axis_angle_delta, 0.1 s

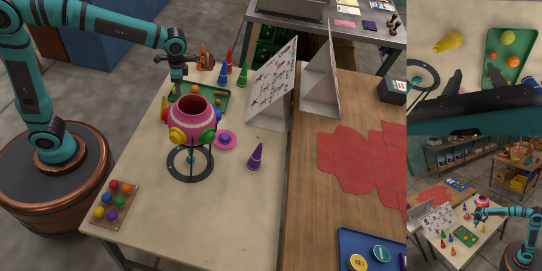R 682 -121 151, 5 -2 -100, 34 94 0, 58. Base. Camera 440 -1004 928, 25 59 -77, 94 -33 6

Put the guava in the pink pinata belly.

position: 2.0 6.2 -3.6; rotation: 0.18 0.28 -0.94 4.8
